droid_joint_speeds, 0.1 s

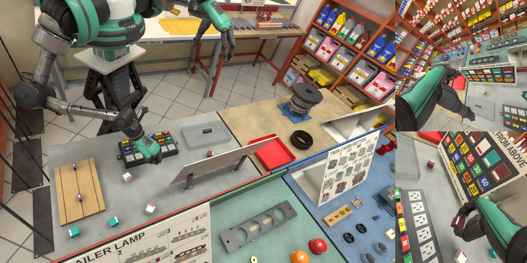R joints -9 39 -9 115 25 -60 18, 418 -275 106, 0 -2 -100, 99 10 0, 23, tips 15 27 124, 24 65 125, 7 65 125, -10 40 58, -21 40 53. L joints 97 0 -59 76 52 -108 61, 490 -85 555, 0 0 -100, -100 0 0, 96, tips 15 12 123, 21 -106 124, 4 -106 125, -13 -107 122, -28 -104 102. Torso joints 440. Base. Camera 710 -684 871, -20 64 -74, 86 48 19

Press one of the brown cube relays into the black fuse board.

[-0.61, 1.11, 0.19, 0.02, 2.12, 0.84, -2.16, 0.91, 0.000, 0.000, 0.000, 0.000, 0.000, 0.000, 0.000, 0.000, 0.000, 0.000, 0.000, 0.000, 0.000, 0.000, 0.000, 0.00, 0.00, 0.00, 0.01, 0.00, 0.00, 0.01, 0.00, 0.000, 0.000, 0.000, 0.000, 0.000, 0.000, 0.000, 0.000, 0.000, 0.000, 0.000, 0.000, 0.000, 0.000, 0.000, 0.002, 0.000, 0.000, 0.00]
